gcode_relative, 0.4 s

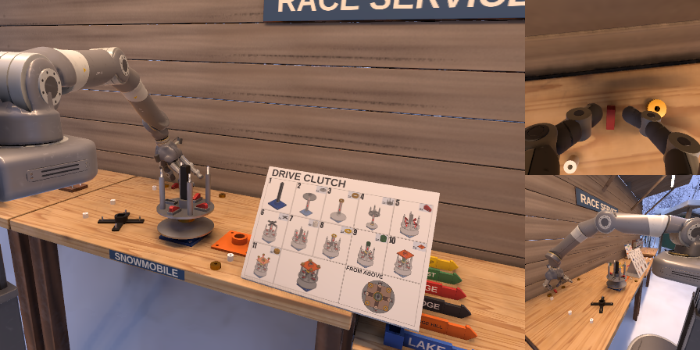R 811 329 51, 37 -1 -93, -2 -100 0, 24, tips 0 -24 176, 30 123 159, 0 22 178, -30 124 157. Base. Camera -293 -740 496, 84 48 -27, 50 -86 5

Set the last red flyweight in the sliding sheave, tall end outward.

G91 G1 X-0.4 Y0.1 Z-16.8 A0.0 B0.0 C0.0 S24.1
